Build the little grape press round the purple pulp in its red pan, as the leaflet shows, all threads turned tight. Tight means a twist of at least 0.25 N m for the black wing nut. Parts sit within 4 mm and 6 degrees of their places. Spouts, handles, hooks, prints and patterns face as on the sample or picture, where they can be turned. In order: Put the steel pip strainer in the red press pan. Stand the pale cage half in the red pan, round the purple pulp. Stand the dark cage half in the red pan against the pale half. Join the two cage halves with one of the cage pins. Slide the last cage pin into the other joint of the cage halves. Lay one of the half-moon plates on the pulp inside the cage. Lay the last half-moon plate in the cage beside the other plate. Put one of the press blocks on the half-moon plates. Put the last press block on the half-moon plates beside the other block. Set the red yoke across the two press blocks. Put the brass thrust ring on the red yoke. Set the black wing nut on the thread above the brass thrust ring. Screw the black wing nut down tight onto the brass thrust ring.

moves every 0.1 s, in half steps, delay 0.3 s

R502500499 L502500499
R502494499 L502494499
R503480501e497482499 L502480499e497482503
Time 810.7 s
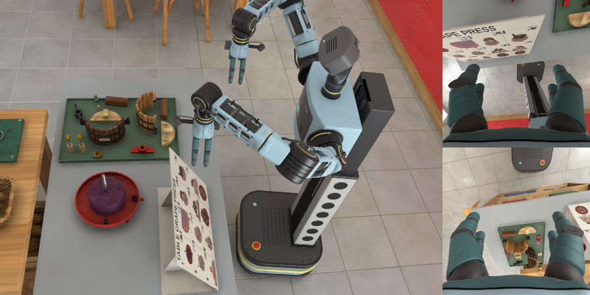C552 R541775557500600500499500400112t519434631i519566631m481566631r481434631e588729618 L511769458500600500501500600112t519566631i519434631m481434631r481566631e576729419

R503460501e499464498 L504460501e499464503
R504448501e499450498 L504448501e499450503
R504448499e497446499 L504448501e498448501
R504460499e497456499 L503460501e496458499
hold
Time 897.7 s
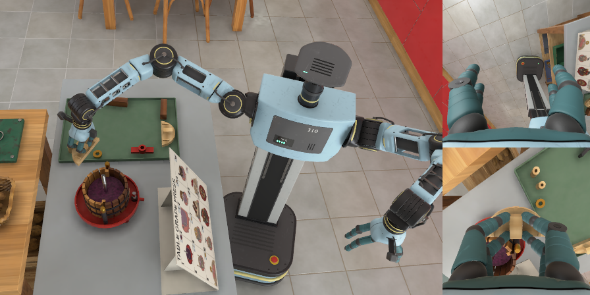C552 R408813480484598506535500594015t519484630i519515631m481515630r481484631e476745525 L631760374500600500402500519112t519566631i519434631m481434631r481566631e681719430

R549514393497454499500
R536526423497466499500
R522530456498480501500
R512522481498490501500
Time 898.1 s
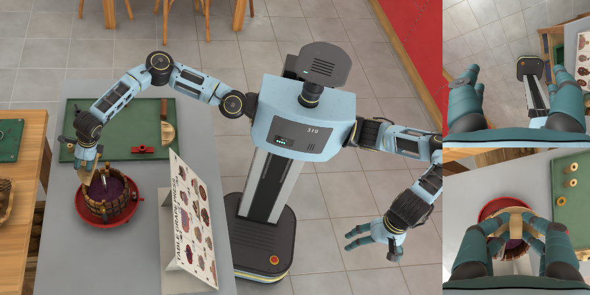C552 R417812457483599501501499600015t519484630i519515631m481515630r481484631e472749518 L631760374500600500402500519112t519566631i519434631m481434631r481566631e681719430

R507512495
hold
hold
hold
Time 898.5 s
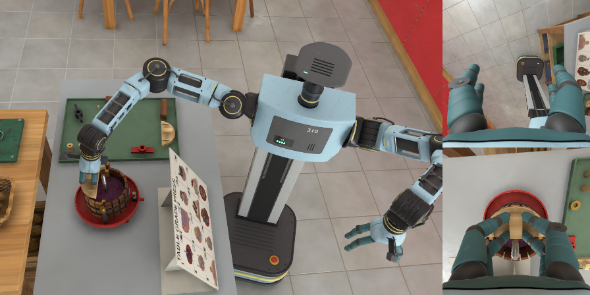C552 R420816451483599499492500600015t519484630i519515631m481515630r481484631e471752515 L631760374500600500402500519112t519566631i519434631m481434631r481566631e682719430

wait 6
R503496503
hold
hold
hold
R513506502
R522514503
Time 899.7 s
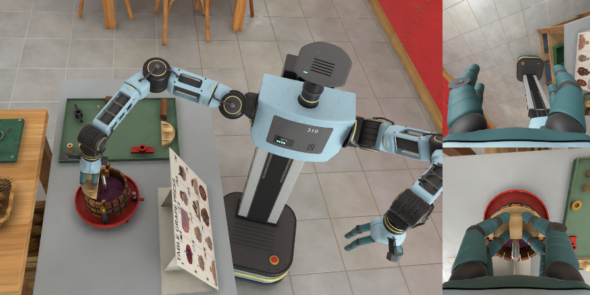C552 R420816451483599498491500600015t519484630i519515631m481515630r481484631e471752515 L631760374500600500402500519112t519566631i519434631m481434631r481566631e682719430

R525524504
R518530504
R510534503
R505536502
R503538501
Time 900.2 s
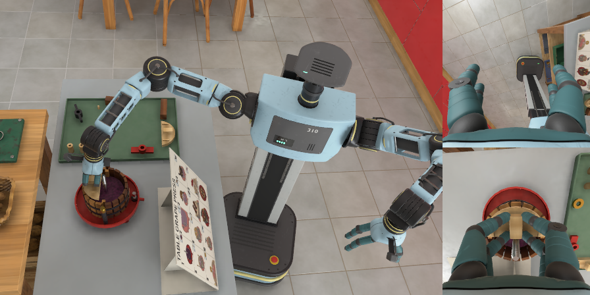C552 R422819451483598498491500600015t519484630i519515631m481515630r481484631e472751516 L631760374500600500402500519112t519566631i519434631m481434631r481566631e682719430

R503536501
R503532503
R503526503
R503516501
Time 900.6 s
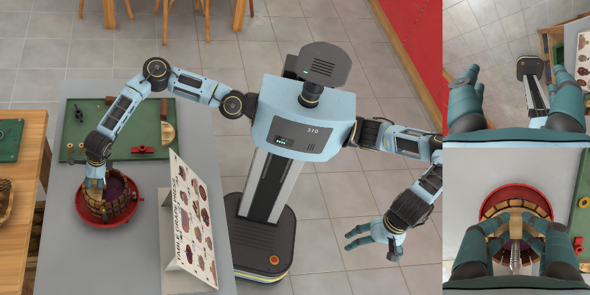C552 R423825451483599498491500600015t519484630i519515631m481515630r481484631e471752515 L631760374500600500402500519112t519566631i519434631m481434631r481566631e681719430

R503508501
hold
hold
hold
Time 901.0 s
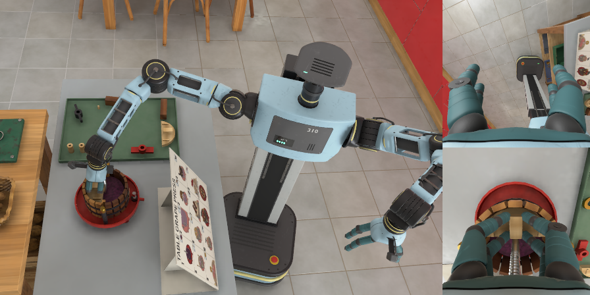C552 R423829451483599498491500600015t519484630i519515631m481515630r481484631e471753515 L631760374500600500402500519112t519566631i519434631m481434631r481566631e682719430

hold
Rt500506499i500489496m500491497r500510497
Rt500501500i500500499m500501500r500500501
Rt500498500i500502500m500502500r500498500
Rt500497500i500504500m500504500r500496500
Ri500502500
Rm500502500
Rr500498500
hold
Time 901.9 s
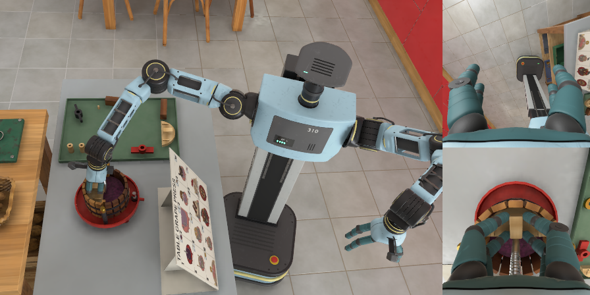C552 R423830451483599498491500600023t519481631i519519631m481518630r481481631e471753514 L631760374500600500402500519112t519566631i519434631m481434631r481566631e681719430

Rm500502500r500498500
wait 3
R503482501
R503460501
R507424502500498500500i500502500e505488515
R514394504500496500500t500499500m500501501e507484521
R530376506499490498500
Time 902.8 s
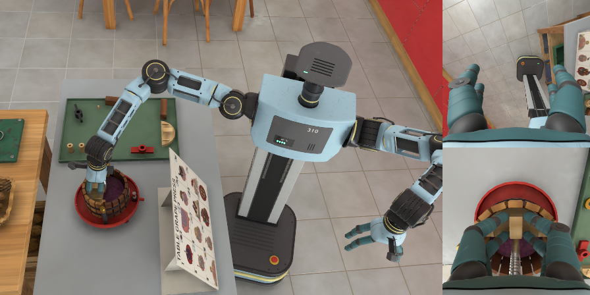C552 R423829451483599498491500600023t519480631i519519631m481520630r481479630e471752515 L631760374500600500402500519112t519566631i519434631m481434631r481566631e681719430

R548372509501484496500t500498500
R572378511502476493500
R591390512503470490500
R610408516503464490500
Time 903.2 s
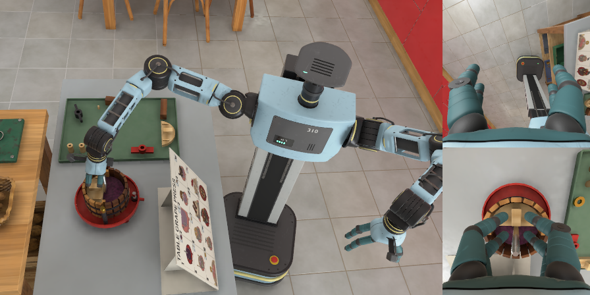C552 R425813451483599497488501599025t519480631i519521631m481521631r481479630e473749519 L631760374500600500402500519112t519566631i519434631m481434631r481566631e682719430

R623424518505460490500
R632438519505456490500
R638450519506454487500e519492536
R641456520506452487500
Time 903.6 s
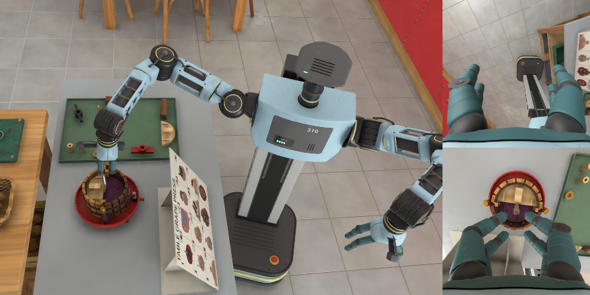C552 R439796452488599496472500596027t519478631i519521631m481521631r481479630e477743526 L631760374500600500402500519112t519566631i519434631m481434631r481566631e681719430

R640460518506454487500
R632464519507456489500
R619468517507460489500
R594474513506468492500
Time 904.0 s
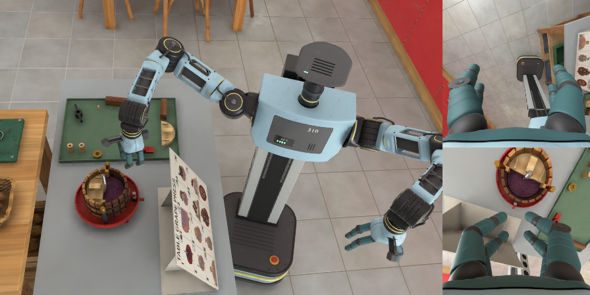C552 R461788455494600496450500586027t519478631i519521631m481521631r481479630e480741532 L631760374500600500402500519112t519566631i519434631m481434631r481566631e681719430

R567482510506478494500
R538490506
R520496503
hold
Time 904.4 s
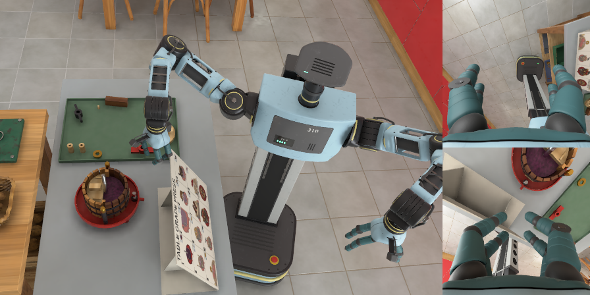C552 R479783457498600499433500574027t519478631i519521631m481521631r481479630e481742533 L631760374500600500402500519112t519566631i519434631m481434631r481566631e681719430

R505498502499498498500
hold
hold
hold
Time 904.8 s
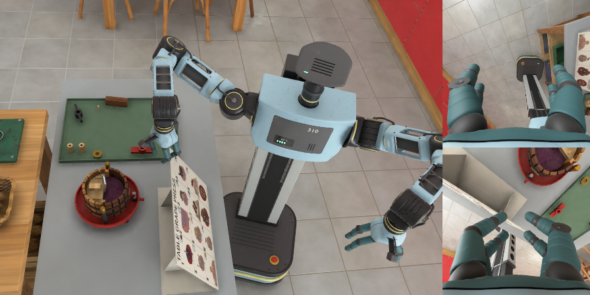C552 R482782457500600500430499572027t519478631i519521631m481521631r481479630e481742532 L631760374500600500402500519112t519566631i519434631m481434631r481566631e681719430

B500500497
B500500488
B499501475
B498501461
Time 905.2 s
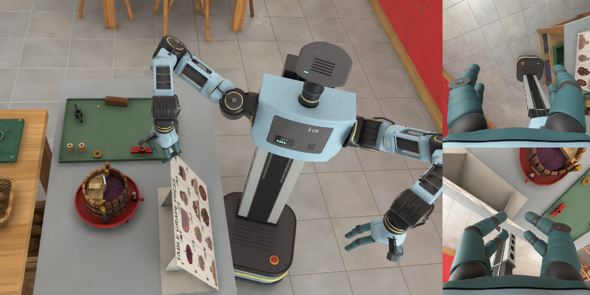C552 R482782457500600500430500571027t519478631i519521631m481521631r481479630e481742532 L631760374500600500402500519112t519566631i519434631m481434631r481566631e681719430

B498501449
B498501439
B498501431
B497501426
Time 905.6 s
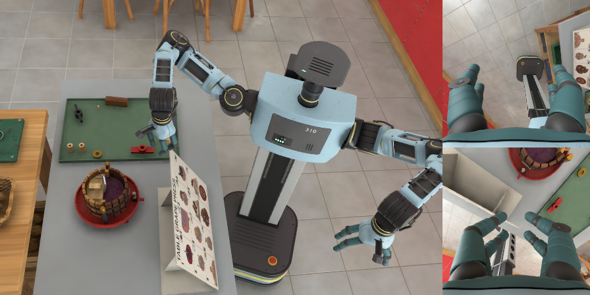C552 R478782470500600500438500578027t519478631i519521631m481521631r481479630e485742545 L618760372500600500404500529112t519566631i519434631m481434631r481566631e674719422

B497502423
B497502422
B497502423
B497501427
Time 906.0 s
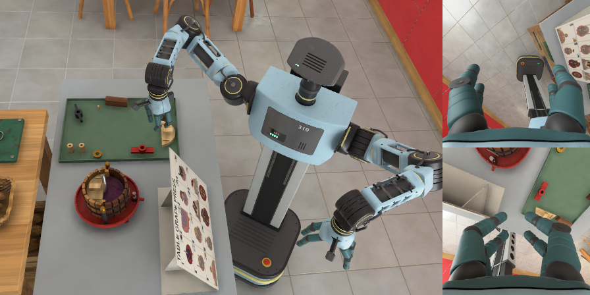C552 R474782497500600500456500590027t519478631i519521631m481521631r481479630e496742569 L590760372500600500413500549112t519566631i519434631m481434631r481566631e655719409

B498501434
B498501443
B498501454
B499501467
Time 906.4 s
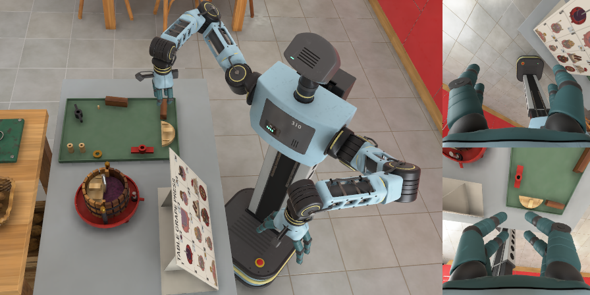C552 R477782525500600500476500597027t519478631i519521631m481521631r481479630e513742590 L563760378500600500425500566112t519566631i519434631m481434631r481566631e635719401

R504498501 B500501480
hold
hold
hold
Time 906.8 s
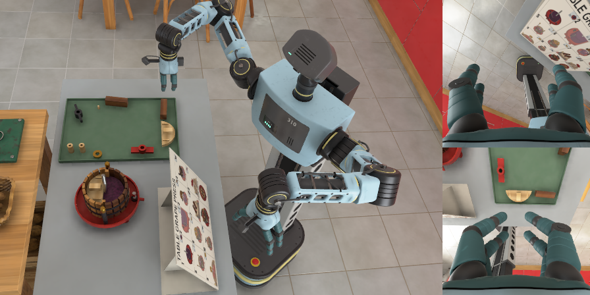C552 R479782537500600500486500599027t519478631i519521631m481521631r481479630e522742598 L551759382500600500432500573112t519566631i519434631m481434631r481566631e625719398

hold
hold
R503518501
R503542501
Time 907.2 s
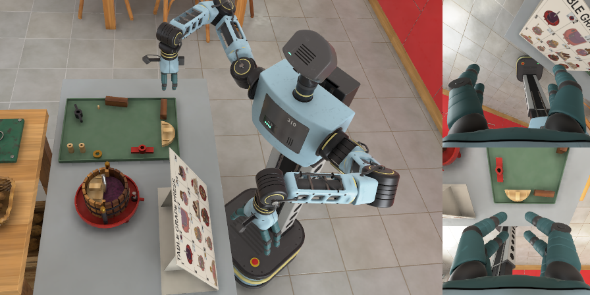C552 R480782538500600500486500599027t519478631i519521631m481521631r481479630e523742599 L550760382500600500433500574112t519566631i519434631m481434631r481566631e624719398

R503580501
R503612501
R503634501
R504646501
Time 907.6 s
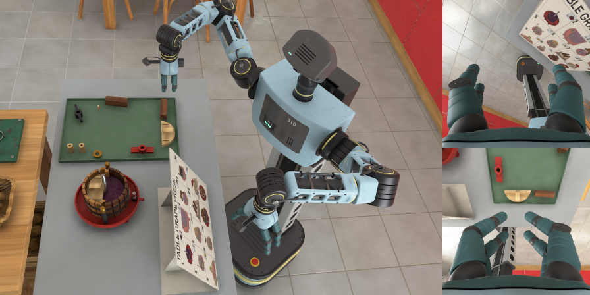C552 R480786538500600500486500599027t519478631i519521631m481521631r481479630e524742599 L550760382500600500432500574112t519566631i519434631m481434631r481566631e624719398

R504650501
R504650501
R504644501
R505630502
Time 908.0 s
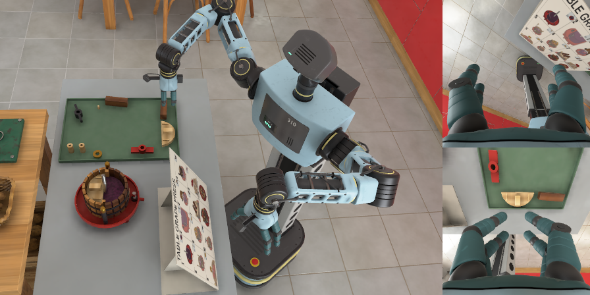C552 R479807538501600500486500599027t519478631i519521631m481521631r481479630e524741599 L550760382500600500433500574112t519566631i519434631m481434631r481566631e624719398

R505604502
R503574503
R503542501
hold
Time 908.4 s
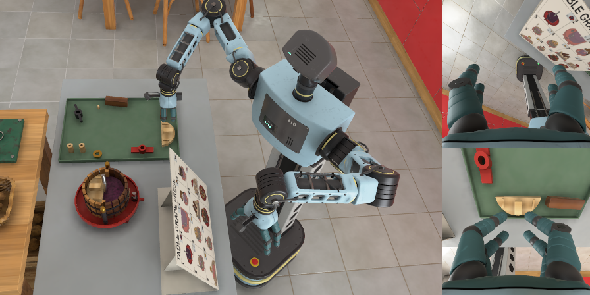C552 R480832538501600500486500599027t519478631i519521631m481521631r481479630e516744596 L550760382500600500433500574112t519566631i519434631m481434631r481566631e624719398

hold
hold
hold
hold
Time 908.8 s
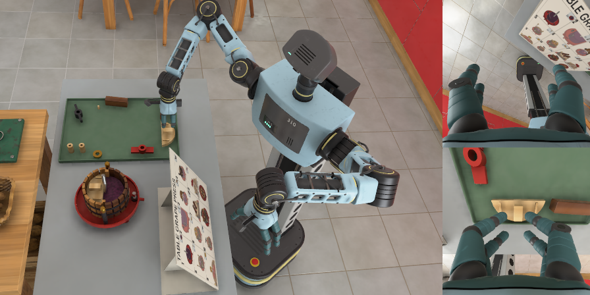C552 R480837538500600500486500599027t519478631i519521631m481521631r481479630e514745596 L550760382500600500433500574112t519566631i519434631m481434631r481566631e624719398

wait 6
R503516503t500497500i500504500m500504500r500496501
R502536506500502500500
R503560508
R503574508
R505568507501502502500
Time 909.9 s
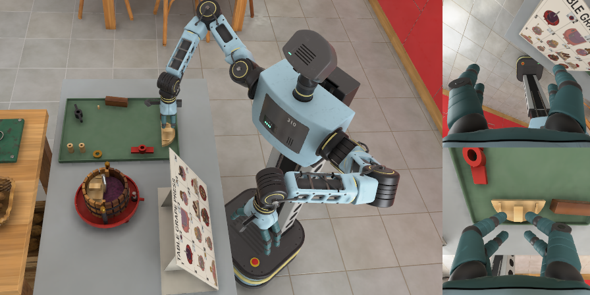C552 R480838538500600500486500599030t519477631i519523631m481523631r481477631e514745596 L550760382500600500433500574112t519566631i519434631m481434631r481566631e624719398

R506554504
R505532502
R504514501500500500500
hold
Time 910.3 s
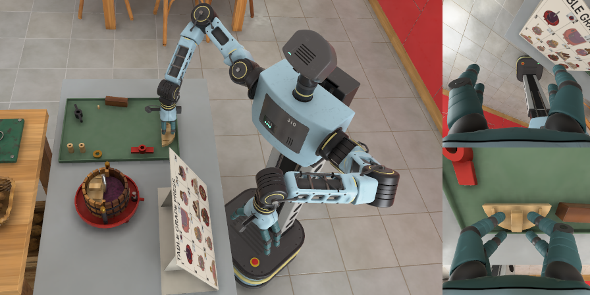C552 R480850539500600500487500599034t519475631i519525631m481525631r481475631e509750593 L550760382500600500433500574112t519566631i519434631m481434631r481566631e624719398

hold
hold
Rt500505500i500495500m500495500r500506500
hold
Rt500505500i500495500m500494500r500506500
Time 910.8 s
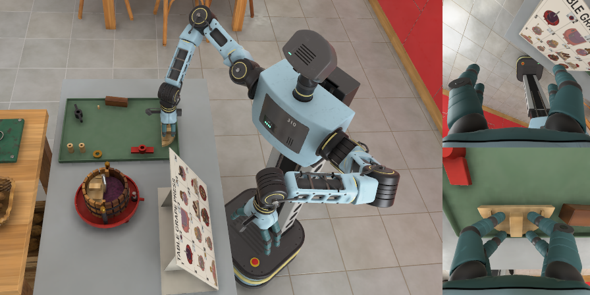C552 R480852539500600500487500599034t519475631i519525631m481525631r481475631e509751593 L550760382500600500433500574112t519566631i519434631m481434631r481566631e624719398

Rt500505500i500495500m500494500r500506500
Rt500505500i500495500m500495500r500506500
Rt500505500i500495500m500495500r500506500
Rt499500500i500497500m500499500r500501500
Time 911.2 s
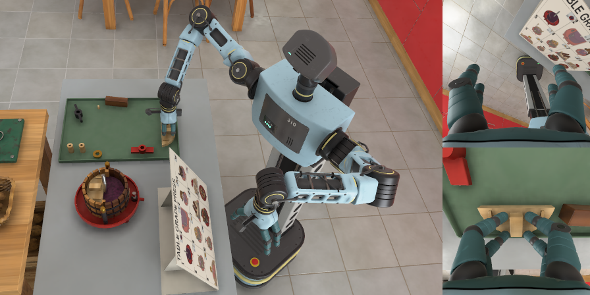C552 R480852539500600500487500599023t519481631i519520631m481519631r481481631e509750593 L550760382500600500433500574112t519566631i519434631m481434631r481566631e624719398

Rt500504498i500492497m500491497r500508497
Rt500509496i500485493m500484493r500516493
Rt500513494i500480491m500479490r500521490
Rt500512495m500480491
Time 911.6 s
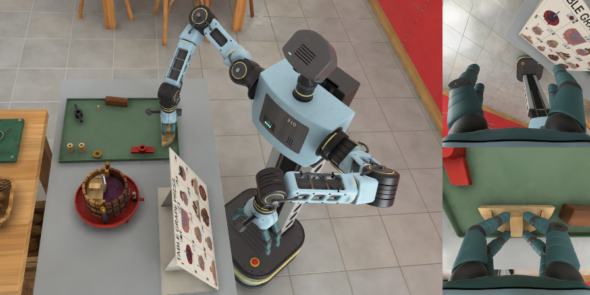C552 R480852539500600500487500599019t518483631i519518632m481518632r481483632e509750593 L550760382500600500433500574112t519566631i519434631m481434631r481566631e624719398

hold
hold
R502486499
R502470499e514494510
R501440496
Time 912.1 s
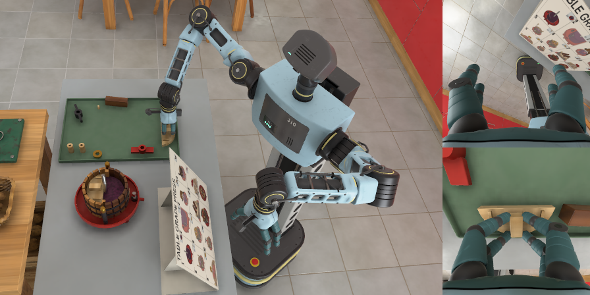C552 R480852539500600500487500599015t518485630i519516631m481516631r481485631e509751593 L550760382500600500433500574112t519566631i519434631m481434631r481566631e624719398

R499412490
R493388475
R486380456
R477386430
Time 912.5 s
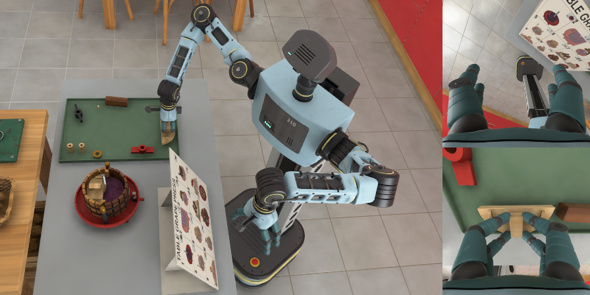C552 R479845539500600500488500599015t518485630i519516631m481516631r481485631e512748595 L550760382500600500433500574112t519566631i519434631m481434631r481566631e624719398

R467400408
R460420389500502500500
R456438378
R454454370
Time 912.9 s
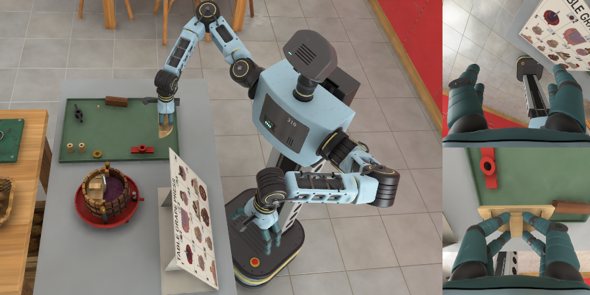C552 R476827530500600500487500599015t518485630i519516631m481516631r481485631e510749594 L550760382500600500432500574112t519566631i519434631m481434631r481566631e624719398

R452464366
R454470364e418592370
R453472362e428572358
R453474362
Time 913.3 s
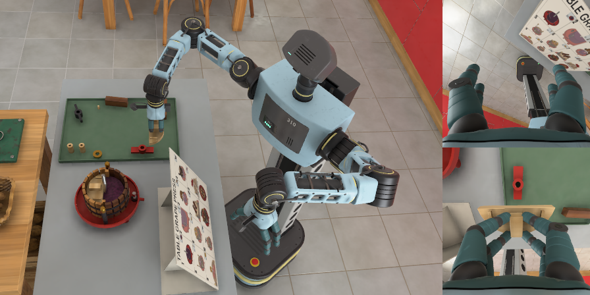C552 R468818510500600501488499599015t518485630i519516631m481516631r481485631e495764581 L550760382500600500433500574112t519566631i519434631m481434631r481566631e624719398

R453474362
R453474362
R454476364499502503500
R454482364
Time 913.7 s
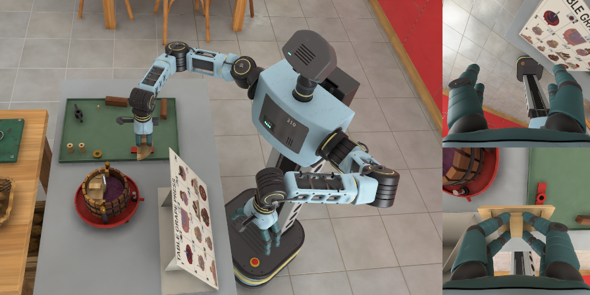C552 R459814489501600501489500599015t518485630i519516631m481516631r481485631e485775559 L550760382500600500433500574112t519566631i519434631m481434631r481566631e624719398

R454488366
R457500373
R460512389
R472522421
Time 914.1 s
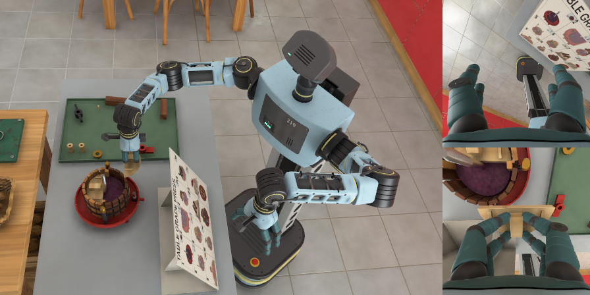C552 R451811467501600501490500599015t518485630i519516631m481516631r481485631e481775534 L550760382500600500433500574112t519566631i519434631m481434631r481566631e624719398

R483528453
R491522480
hold
hold
